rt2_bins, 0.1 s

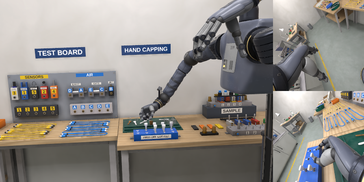R 441 -443 94, 14 87 -47, 98 -21 -8, 17, tips 15 24 124, 16 70 125, 6 44 74, -10 40 66, -22 39 60. L 291 365 485, 0 0 -100, -100 0 0, 96, tips 15 12 123, 21 -106 124, 4 -106 125, -13 -107 122, -28 -104 102. Base. Camera 519 995 505, -2 -99 -17, -100 2 -4

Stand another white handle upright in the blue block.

0 126 117 127 121 134 116 208 128 128 128 128 128 128 128 128 128 128 128 128 128 128 128 128 128 128 128 128 128 0 128 128 128 128 128 128 128 128 128 128 128 128 128 128 128 128 128 128
